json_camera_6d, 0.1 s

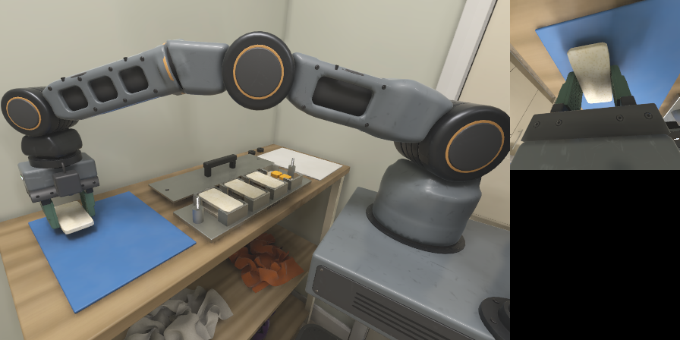R -344 80 444, -7 92 38, 66 -24 71, 44. Base. Camera 1164, 7 -92 -38
{"arm": {"position": [-0.344, 0.080, 0.444], "rotation": [-0.751, -0.305, 0.586, 0.656, -0.244, 0.714], "gripper": 0.044}, "base": [0.000, 0.000, 0.000]}

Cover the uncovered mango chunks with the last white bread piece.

{"arm": {"position": [-0.310, 0.052, 0.454], "rotation": [-0.751, -0.305, 0.586, 0.656, -0.244, 0.714], "gripper": 0.044}, "base": [0.000, 0.000, 0.000]}
